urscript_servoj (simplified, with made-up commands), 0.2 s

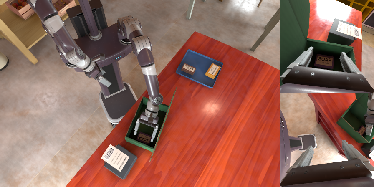R joints -10 -10 5 138 37 35 68, 324 -66 229, 22 39 -89, 97 2 24, 94. L joints -7 52 13 69 88 31 65, 680 -3 101, 53 -59 -61, -74 -67 0, 88. Torso joints 919. Base. Camera 887 -93 1122, -39 16 -90, 44 90 -3
right: servoj([-0.1715, -0.1724, 0.0828, 2.4065, 0.6397, 0.6174, 1.1851])
right: rq_move(0)
left: servoj([-0.1220, 0.9138, 0.2271, 1.2005, 1.5369, 0.5427, 1.1283])
left: rq_move(15)
set_torso([0.919])
set_base([0.000, 0.000, 0.0000])

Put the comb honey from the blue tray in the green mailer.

right: servoj([-0.1722, -0.1729, 0.0825, 2.4067, 0.6389, 0.6169, 1.1867])
left: servoj([-0.1195, 0.7860, 0.2286, 1.3232, 1.4998, 0.4842, 1.2103])
set_base([0.000, 0.000, -0.0001])
